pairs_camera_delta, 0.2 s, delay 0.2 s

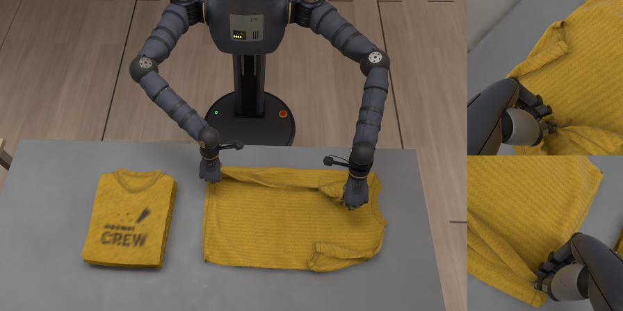R -60 64 1480, 6 8 100, -3 100 -8, 0, tips 15 39 125, 21 52 126, 3 52 126, -13 47 122, -28 49 109. L 387 155 1382, 4 32 95, 4 -95 32, 0, tips 17 -40 125, 23 -54 127, 4 -50 125, -12 -47 122, -28 -49 110. Base. Camera 2179, -4 -48 -88

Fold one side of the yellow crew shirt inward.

R: position x=+1 y=+4 z=+4 rotation rx=+1.2 ry=+0.2 rz=-0.1 thumb thumb_x=+4 thumb_y=+35 thumb_z=-17 index index_x=-2 index_y=-20 index_z=-9 middle middle_x=+2 middle_y=-9 middle_z=-5 ring ring_x=+0 ring_y=+1 ring_z=+0 little little_x=+0 little_y=+0 little_z=+0 | L: position x=+0 y=+15 z=+8 rotation rx=+0.5 ry=+0.4 rz=-0.2 thumb thumb_x=+3 thumb_y=-33 thumb_z=-16 index index_x=-4 index_y=+20 index_z=-9 middle middle_x=+1 middle_y=+8 middle_z=-4 ring ring_x=+0 ring_y=+0 ring_z=+0 little little_x=+0 little_y=+0 little_z=+0 | base forward=+0 left=+0 turn_left=+0.0
